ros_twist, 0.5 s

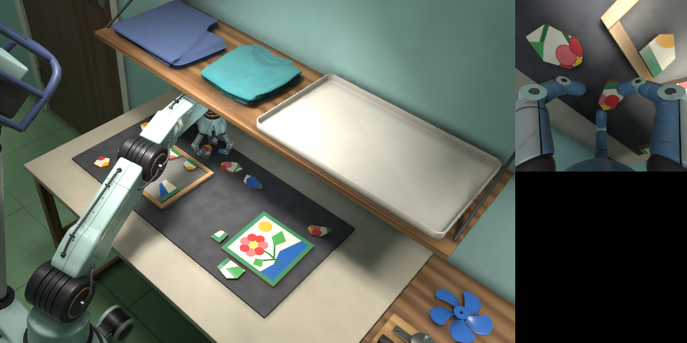R 649 156 42, 0 1 -100, -34 94 1, 49, tips 0 -33 133, 28 16 133, -28 17 133. Base. Camera -274 -747 1178, 58 44 -69, 66 -75 7

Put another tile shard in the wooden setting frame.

twist: {linear: {x: 0.000, y: 0.000, z: 0.000}, angular: {x: 0.00, y: 0.00, z: 0.00}}
gripper: {position: 0.050}
thumb: {thumb_x: 0.000, thumb_y: 0.000, thumb_z: 0.000}
index: {index_x: 0.000, index_y: 0.000, index_z: 0.000}
middle: {middle_x: 0.000, middle_y: 0.000, middle_z: 0.000}
cmd_vel: {linear: {x: 0.003, y: 0.086}, angular: {z: 0.000}}
